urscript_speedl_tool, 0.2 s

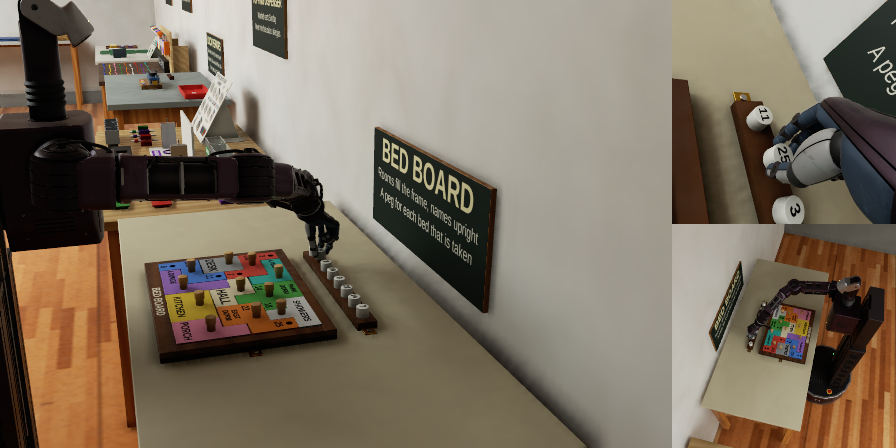R -41 596 1595, -1 100 0, 52 1 86, 17, tips 12 29 105, 19 59 107, 1 59 106, -9 34 56, -18 33 50. Base. Camera 641, 0 32 95, 100 0 0

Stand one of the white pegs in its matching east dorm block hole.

speedl(in_tool([-0.010, -0.028, -0.122, 0.00, 0.00, 0.00]), a=5)
rq_move(248)
set_thumb([0.000, 0.000, 0.000])
set_index([0.000, 0.000, 0.000])
set_middle([0.000, 0.000, 0.000])
set_ring([0.000, 0.000, 0.000])
set_little([0.000, 0.000, 0.000])
set_base([0.000, 0.000, 0.00])
